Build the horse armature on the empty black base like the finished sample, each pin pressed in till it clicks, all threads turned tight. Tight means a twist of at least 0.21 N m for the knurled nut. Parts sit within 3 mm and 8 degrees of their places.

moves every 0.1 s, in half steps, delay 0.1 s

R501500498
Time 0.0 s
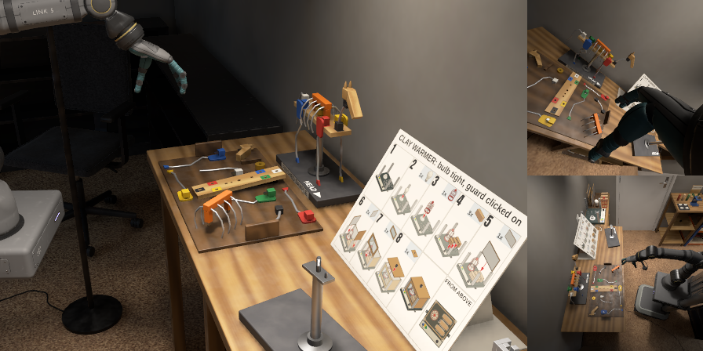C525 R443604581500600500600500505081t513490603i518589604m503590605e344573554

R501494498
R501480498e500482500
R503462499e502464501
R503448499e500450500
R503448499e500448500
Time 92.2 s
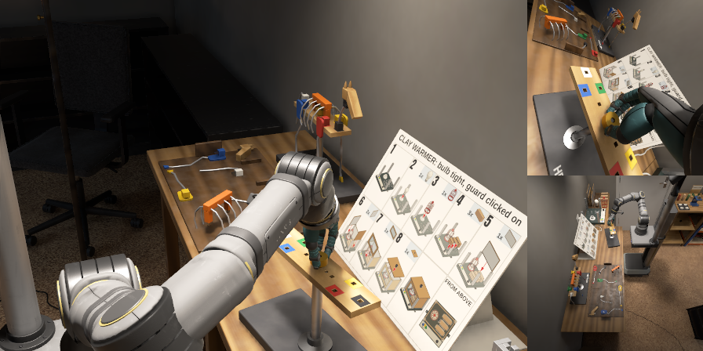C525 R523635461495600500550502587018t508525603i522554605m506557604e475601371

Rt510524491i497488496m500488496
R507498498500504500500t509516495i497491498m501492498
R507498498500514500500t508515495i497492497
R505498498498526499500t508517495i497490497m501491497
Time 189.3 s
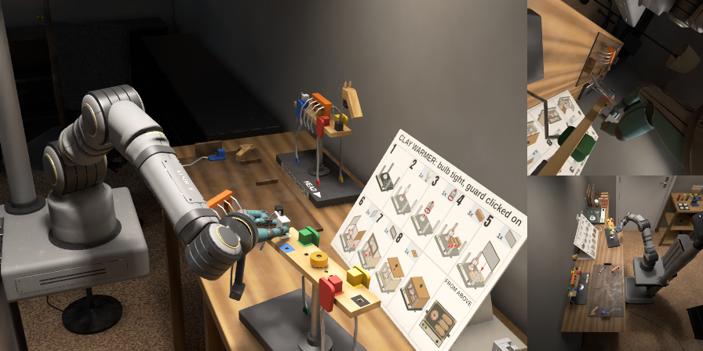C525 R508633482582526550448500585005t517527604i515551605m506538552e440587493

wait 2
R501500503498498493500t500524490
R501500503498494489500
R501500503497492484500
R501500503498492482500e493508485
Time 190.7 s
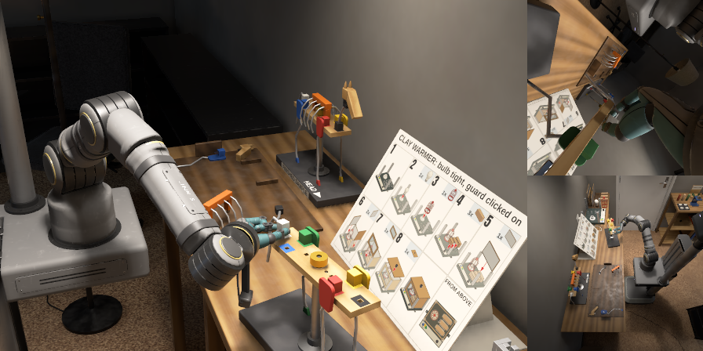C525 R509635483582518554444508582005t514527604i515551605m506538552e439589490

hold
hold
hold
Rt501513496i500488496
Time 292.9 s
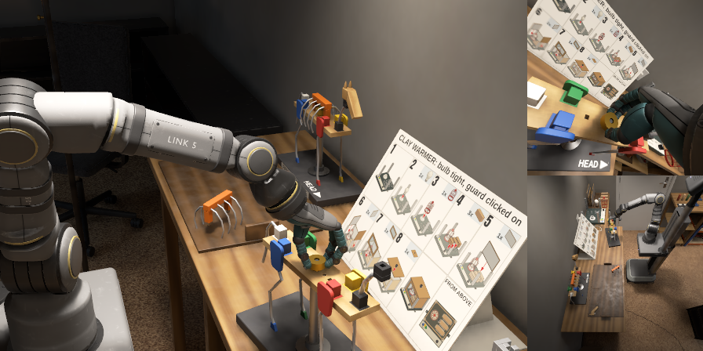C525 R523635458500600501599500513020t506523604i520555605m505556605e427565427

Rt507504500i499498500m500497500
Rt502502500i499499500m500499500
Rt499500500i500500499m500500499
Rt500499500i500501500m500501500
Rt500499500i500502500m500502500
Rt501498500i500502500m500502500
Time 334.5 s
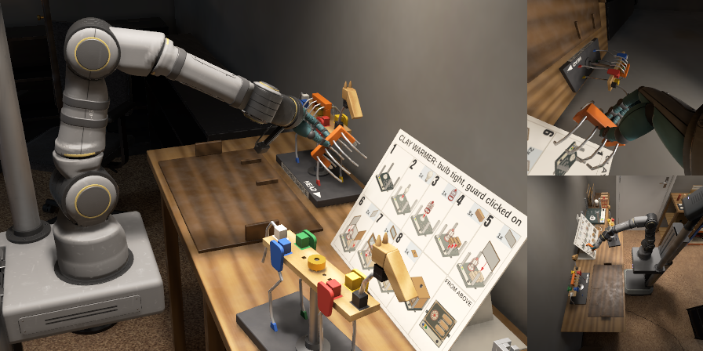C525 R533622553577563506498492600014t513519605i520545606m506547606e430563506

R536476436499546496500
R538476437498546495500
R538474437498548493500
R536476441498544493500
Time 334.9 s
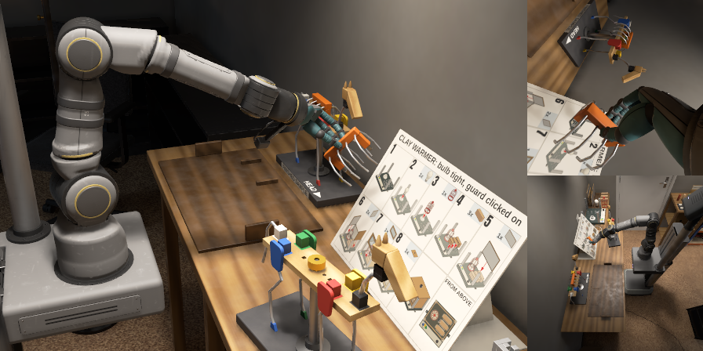C525 R540618540577561481529493595014t513520605i520545606m506547606e427562504

R526484458499532496500t502513497i498490496
Rt502515497i498489496m500497499
R504496495t502511498i498491497m500498500
hold
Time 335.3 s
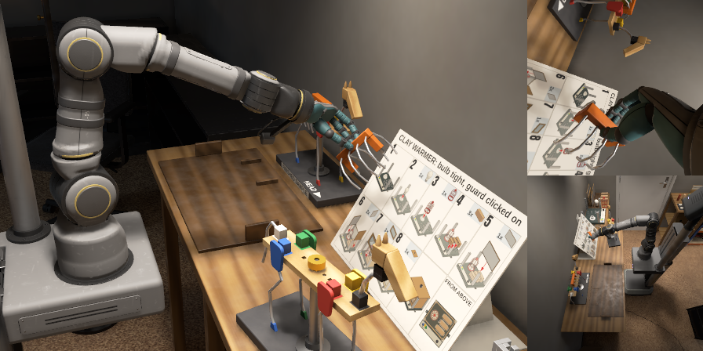C525 R544615533574559468545492589014t513520605i520545606m506547606e428562504

hold
hold
hold
hold
hold
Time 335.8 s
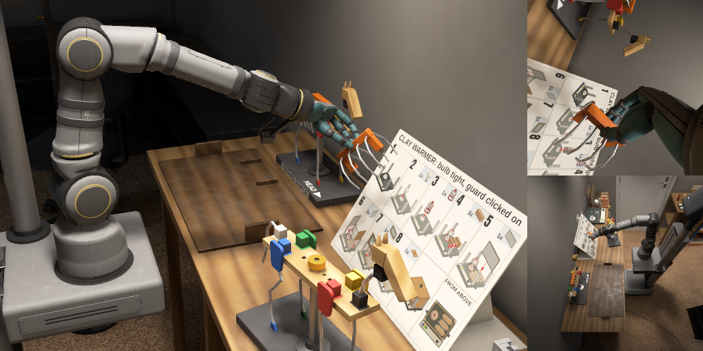C525 R544615533574559468545492589014t512520605i520545606m506547606e428562504

R500502500
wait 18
R509494486501508498500
R518488473501518498500
R522486463501526498500e512502491
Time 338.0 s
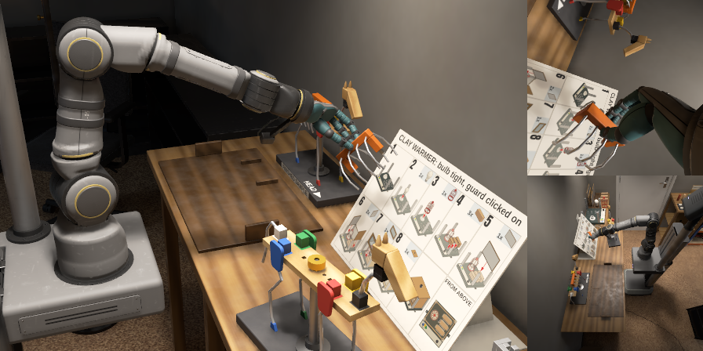C525 R544615533574559467546492588014t512520605i520545606m506547606e428562504

R526484456501532498500e517502487
R530482445499540497500
R537476428500548500500
R537470416504554501500
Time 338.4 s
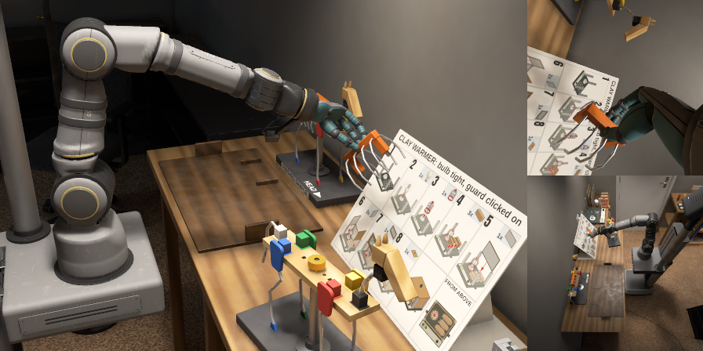C525 R547614527570558458557492582014t512520605i520545606m506547606e430562505

R528472412508552507500
R511484423510542514500
R499490425513536522500
R494494421516532525500
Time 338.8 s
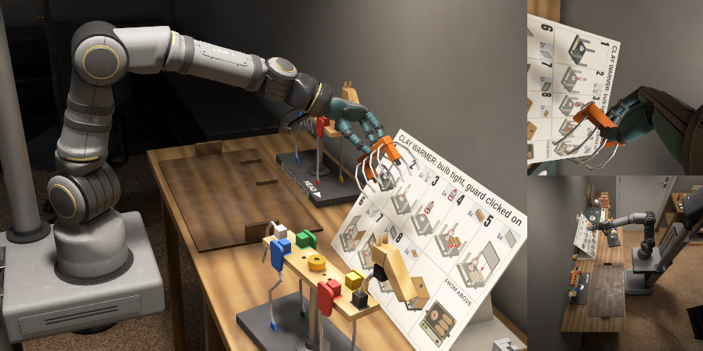C525 R552610513552562441579492561014t512520605i520545606m506547606e435563500

R491496420518530528500
R486498421520528528500t501511497
R482498421521526529500e513508469
R477498422525520526500t501511498
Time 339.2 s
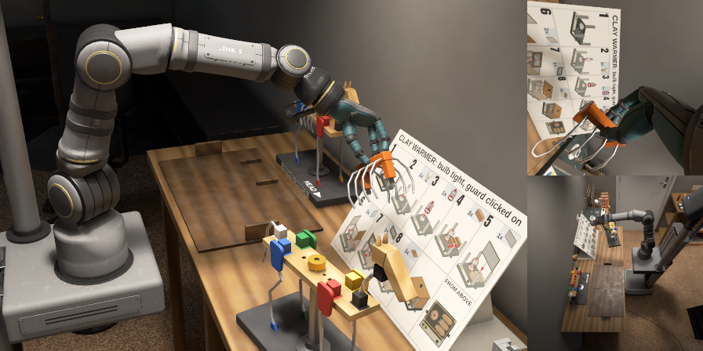C525 R550609499529574440590500544014t512520605i520545606m506547606e437564497

R470498419528512523500
R462498418533504520500
R453500419536496517500
R448500420540490514500
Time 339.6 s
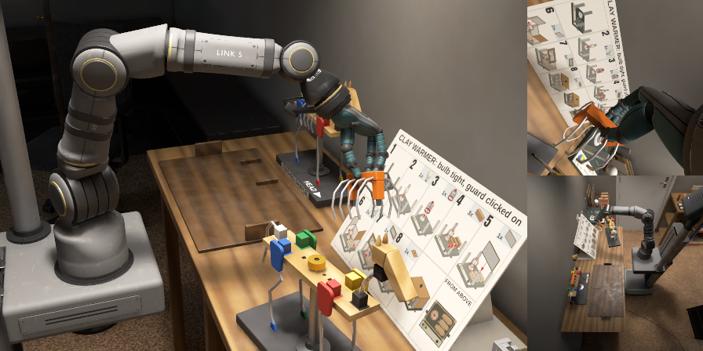C525 R544610485512586451593508537014t512520605i520545606m506547606e437565492

R446502421542488513500t502512497i498490496m499497498
R446502421544486514500t503514497e483512441
R449504424543486511500t503515497i498489496m500496498
R452508427539488510500
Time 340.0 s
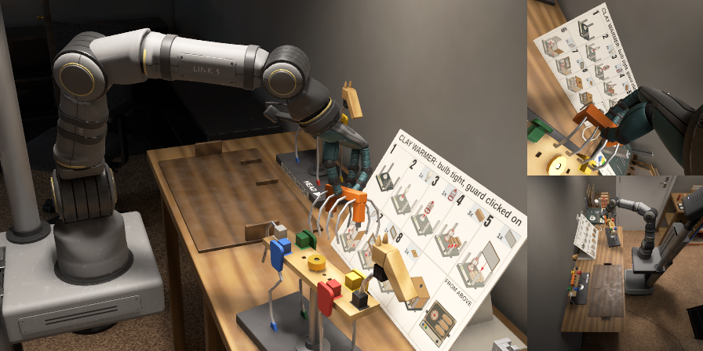C525 R535610472507596474589506544014t511520605i520544606m505547606e433565486

R459516438533490510500i497489495
R466526452526492510500t503511498i497491497m499498499
R479538469517494506500m499498499
R489546483509496503500
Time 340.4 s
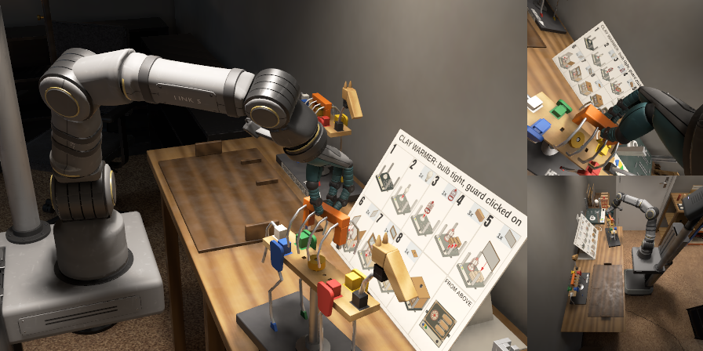C525 R527613461502600496586500551014t511520605i520544606m506547606e432569474

R496546494i498491496
R498540499
R500530500
R500520500
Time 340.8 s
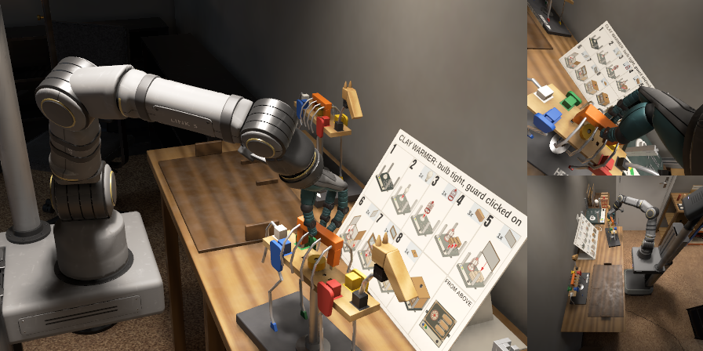C525 R525620459501600500585499553014t512519605i521544606m505547606e431571471

hold
R502504501
hold
hold
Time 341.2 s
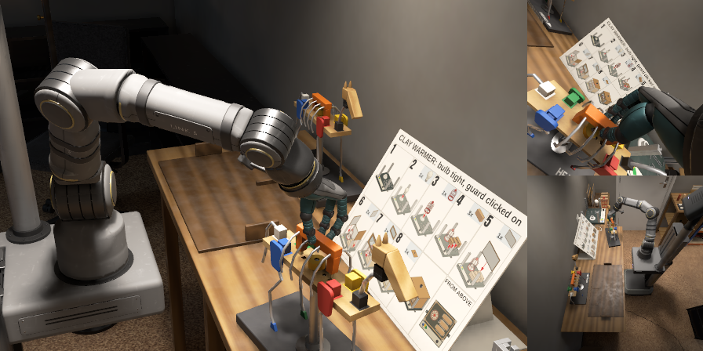C525 R525623459501600500585499553014t512519605i521544606m505547606e431571471

hold
hold
hold
hold
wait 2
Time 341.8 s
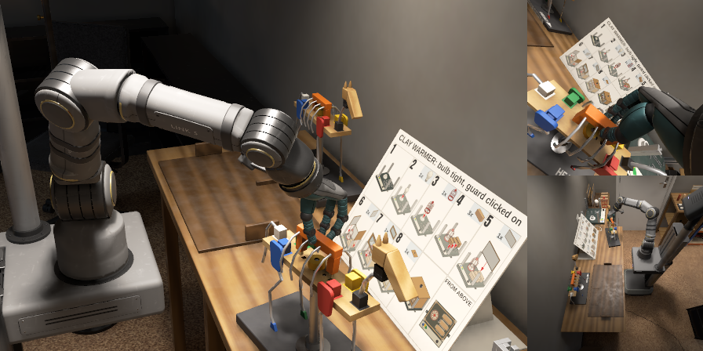C525 R525623459501600500585499553014t512519605i521544606m505547606e431571471

hold
hold
hold
Rt504512497
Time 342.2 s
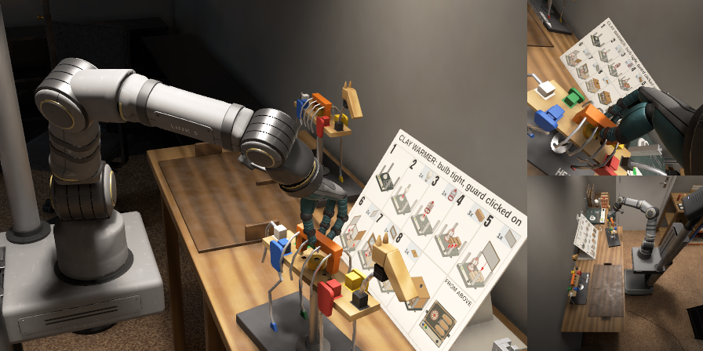C525 R525623459501600500585499553014t512519605i521544606m505547606e431571471

R499498502500502500500
R499498502499506497500
R499498502498512495500
R499498502497516490500
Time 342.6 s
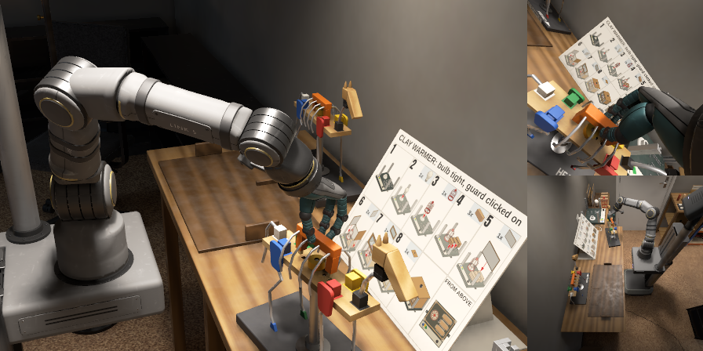C525 R525623459502600499587499550014t513519605i521544606m505547606e430570472

R499498502497518490500
R499500504496516492500
R499500502498510495500
hold
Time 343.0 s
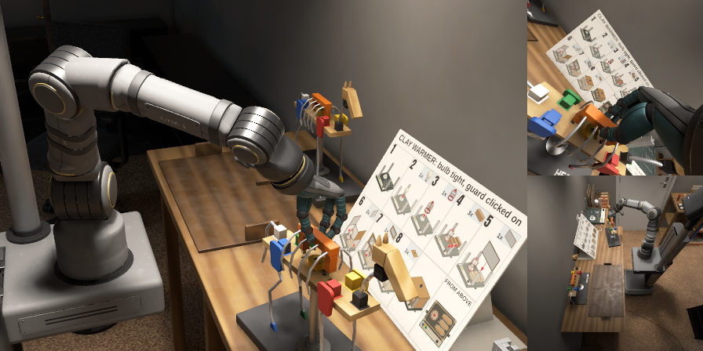C525 R525623459506600497591495542014t513519605i521544606m505547606e428568476

hold
hold
R501500498
R501502498499498497500
R501504498
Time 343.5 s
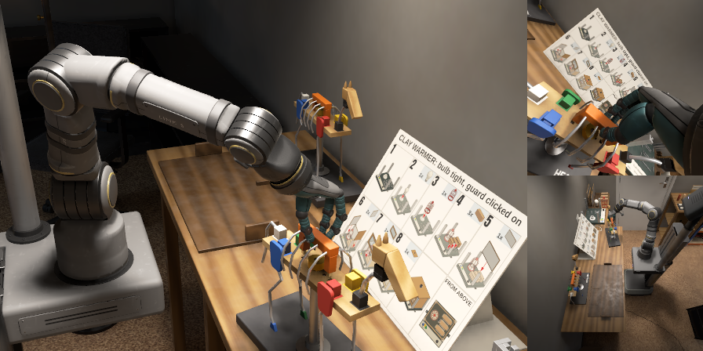C525 R525623459507600497591495541014t513519605i521544606m505547606e427567477

R500508500501496496500
R500512500501498498500
R500516500
R502514501
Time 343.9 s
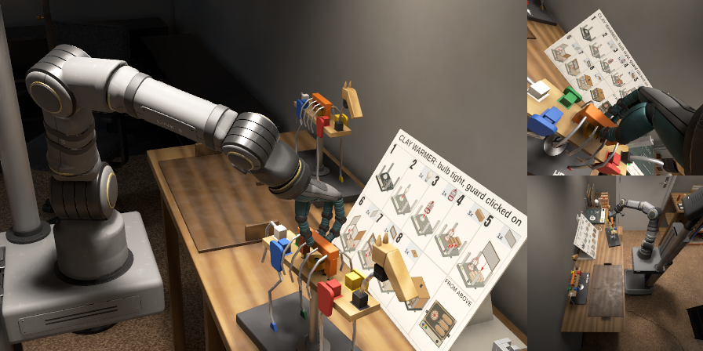C525 R525625459509600497590493543014t513519605i521544606m505547606e427568476

R502512501
hold
hold
hold
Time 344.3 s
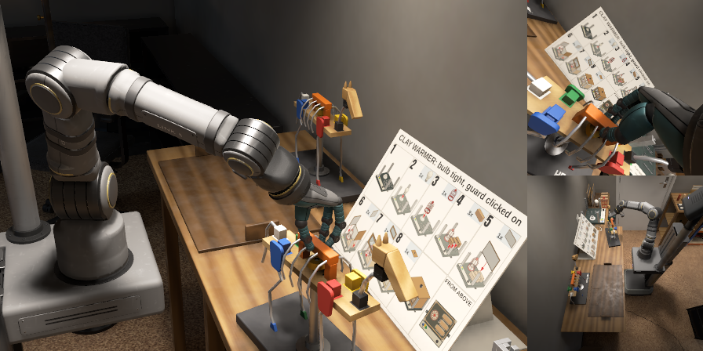C525 R525627459509600497590493543014t513519605i521544606m505547606e427568476

R502500501t502509498i497493497m500498499
Rt501503500i499498500m500499500
Rt500499500i500501500m500501500
Rt500499500i500501500m500502500
Rt500498500i500502500m500502500
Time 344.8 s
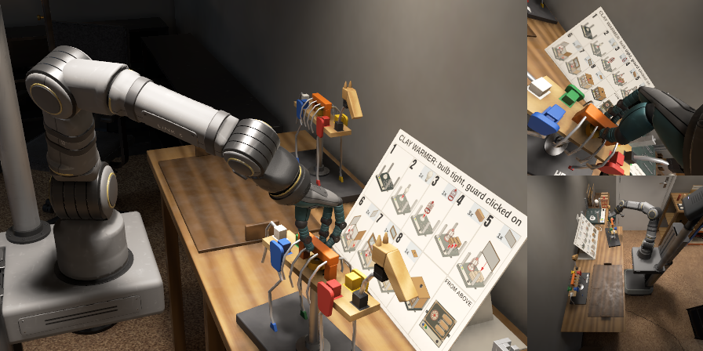C525 R525627459509600497590493543016t513518605i521545606m505548606e427568476

R500500500t500498500i501504500m500503500
Rt501496500i501510500m500507500
Rt501492499i500522497m500514499
Rt500488499i500525497m500518499
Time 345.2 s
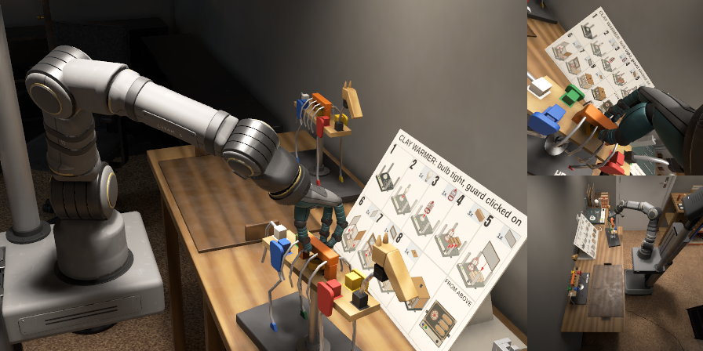C525 R525627459509600497590493543024t513514605i521549607m505553606e427568476

Rt500489500i499520499m500516500
Rt500494500i499509501m500510500
Rt500499500
Rt500503500
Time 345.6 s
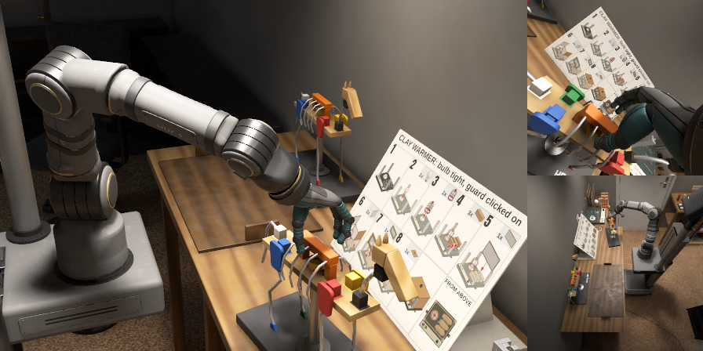C525 R525627459509600497590493543054t513505604i520571606m505571606e427568476

Rt500504500
Rt500503500
R502496501
R502490501
R500476500
R500466500
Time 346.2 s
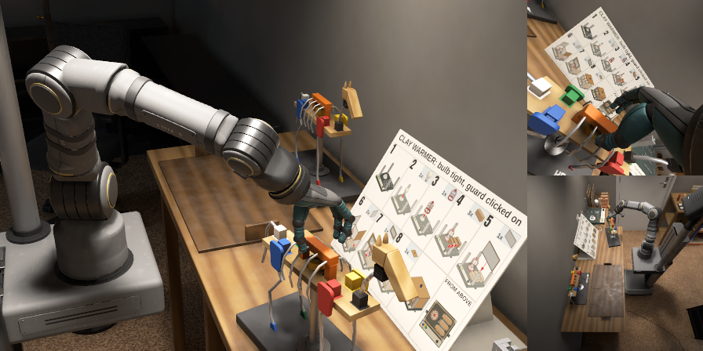C525 R525626459509600497590493543052t513507604i520571606m505571605e427568476

R499456502
R499454502
R499460502
R500470500
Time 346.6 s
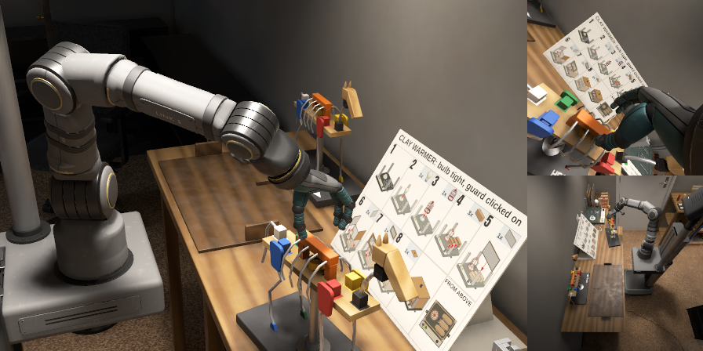C525 R524619459509600497590493543052t513507604i520571606m505571605e427567478

hold
R502492501
hold
hold
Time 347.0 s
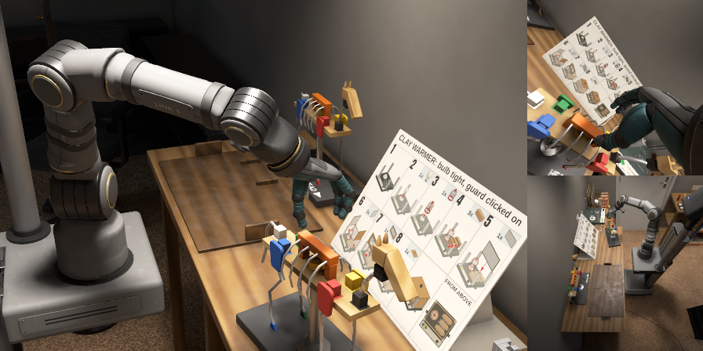C525 R524615459509600497590493543052t513507604i520571606m505571605e427566479

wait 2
Rt513505501i500508499m500503500
Rt536526495i501524494m500513501
Rt545546481i502540483m499534497
Rt532560466i502539479m498547486
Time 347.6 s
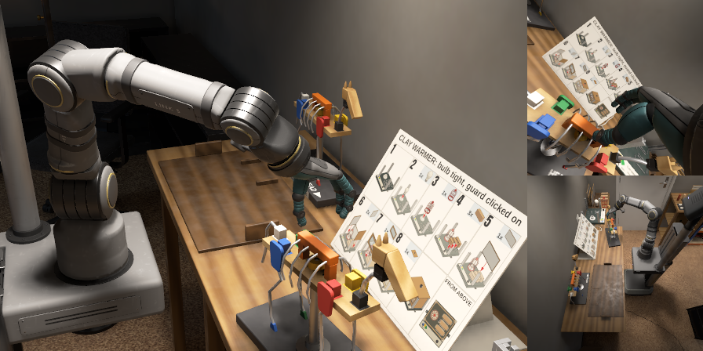C525 R524615459509600497590493543052t527513605i520580605m505576606e427566479

Rt503558461i501523485m498538483
Rt488540472m499520487
Rt486521486i500504495m500509492
Rt494505499i497495505m500499501
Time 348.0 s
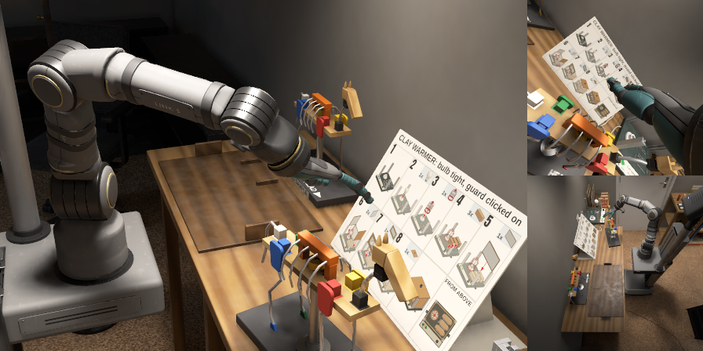C525 R524615459509600497590493543028t556579567i522617586m504622592e427566479

Rt496490507i492470520m499470515
Rt491476511i492441524m500428505
Rt481466507i496433514m501421475
Rt470462496m502445460
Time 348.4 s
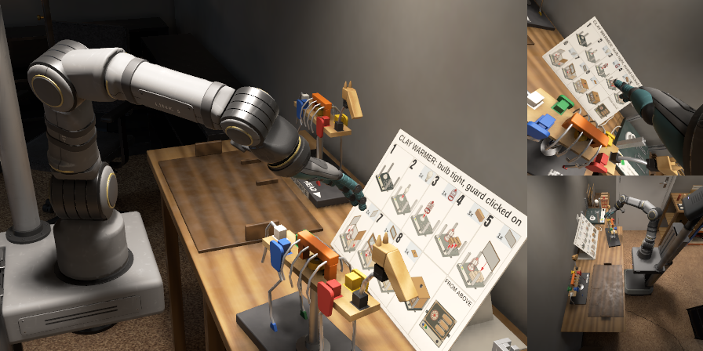C525 R524615459509600497590493543003t549576572i515591603m503591605e427566479

Rt476464495i500478498m501480469
Rt478464492i499491498
Rt480464491
R502500501t480463491i499493499m500500498
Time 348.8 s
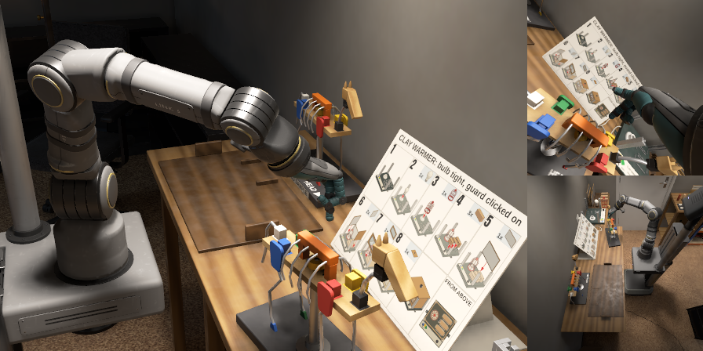C525 R524615459509600497590493543000t541574576i512553607m505537566e427566479

R508504507501500503500t482464491i499493498
R516508514501498504500t483464492i498493498m500500498
R529514532501496509500t482463490i498493498m500500498
R540518548500496511500t482463490i498496499
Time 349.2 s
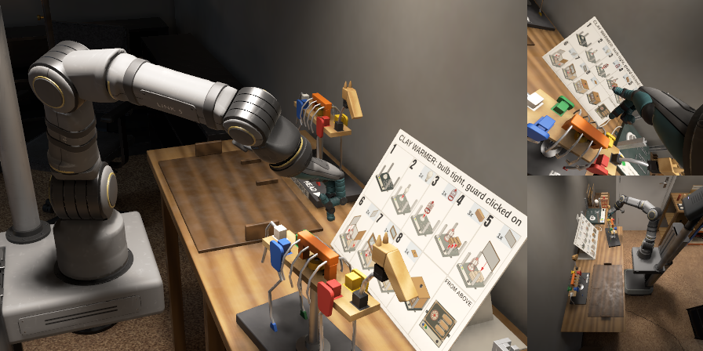C525 R525616460508600497590494543000t541574576i512553607m505537564e428567478

R546518574500496513500t484464491i497495499
R545516593500494513500t483462490i497496498
R531506607500494511500t485463491i497494498
R519496613502494507500t486463491
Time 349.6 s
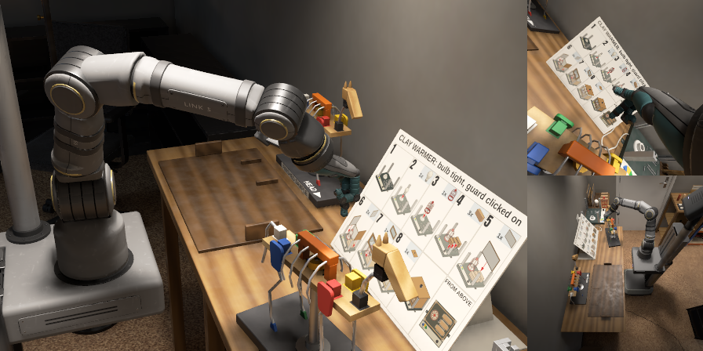C525 R532619471501600498589500546000t541574576i512554608m505537563e434568477

R502486605t485462490i497494499e497486533
R495482590503496499500t486463491i497494499e488486534
R492484563t486463491e485488529
R493488542t486463491i497493498e489490524
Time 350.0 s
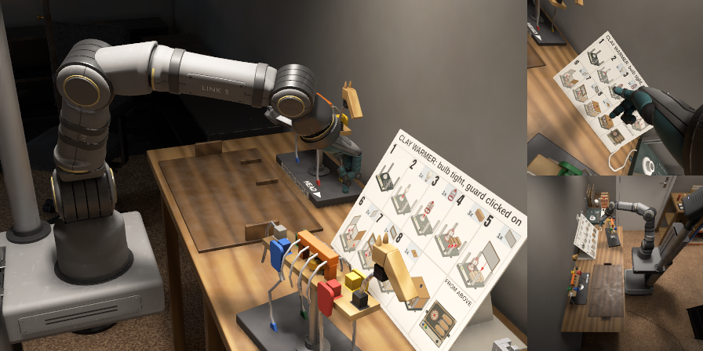C525 R533618490498600498588503548000t541574576i512555608m505537563e435567483

R496494522t485461490
Rt485461490
Rt486462490i497494499
Rt486463491i497494499
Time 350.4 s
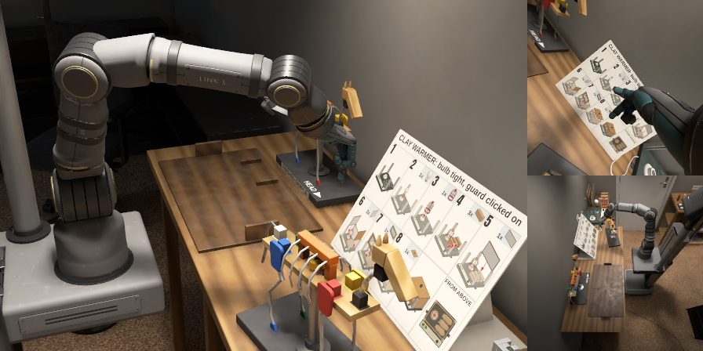C525 R532616495499600499587502549000t541574576i512553607m505537563e434565486

Rt486462490
Rt486463491i497493498
Rt486462490 B496493500
Rt486463491 B490480500
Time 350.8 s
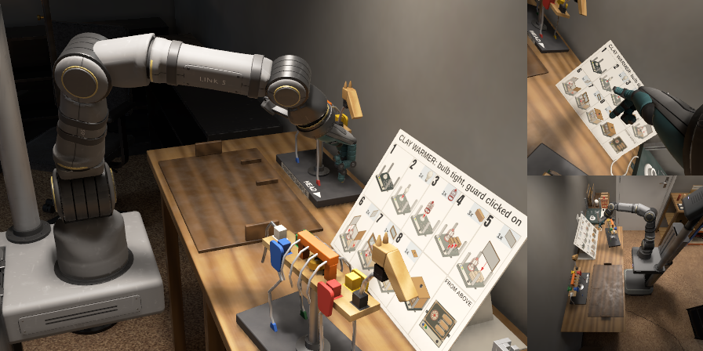C525 R532616495499600499587502549000t541574576i512554607m505537563e433565485

Rt485461490i497494499 B482466501
Rt486462490i497494499 B477455501
Rt486462490 B473448501
Rt485461490i497493498 B472446501
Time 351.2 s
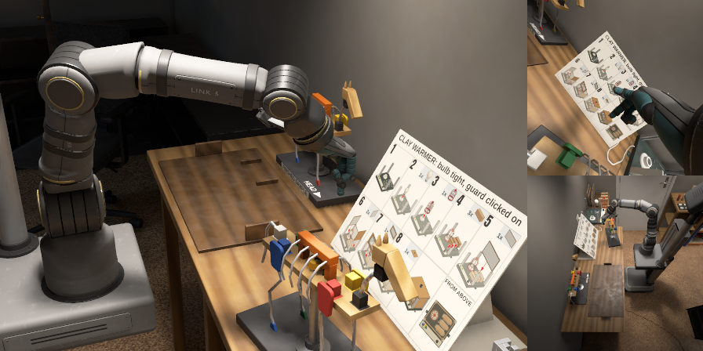C525 R530616479499600499587502549000t541574576i512556608m505537563e432565472

Rt485461490 B474449501
Rt485461490 B478457501
Rt486463491i497494499 B484468501
Rt486462490i497494499 B490482501
